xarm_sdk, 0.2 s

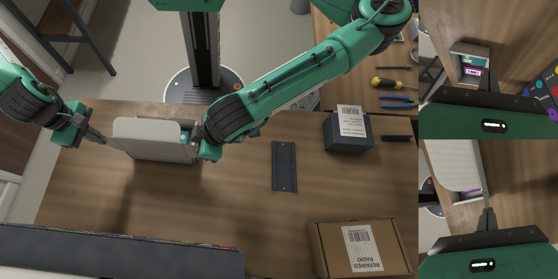R 634 -185 161, 0 31 -95, 100 -6 -2, 2. L 639 101 159, -1 -37 -93, 100 -1 -1, 2. Base. Camera 857 179 752, -38 -9 -92, -10 99 -5
right.set_servo_cartesian([633.5, -184.7, 160.9, -178.8, -18.1, 86.5])
right.set_gripper_position(14)
left.set_servo_cartesian([639.0, 100.9, 159.5, -179.4, 21.7, 89.9])
left.set_gripper_position(14)
base.move(0.0, 0.0, 0.0)

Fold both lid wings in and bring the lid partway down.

right.set_servo_cartesian([631.0, -183.7, 160.8, -179.0, -18.1, 84.5])
right.set_gripper_position(0)
left.set_servo_cartesian([637.5, 100.9, 159.5, -179.6, 21.7, 92.1])
left.set_gripper_position(0)
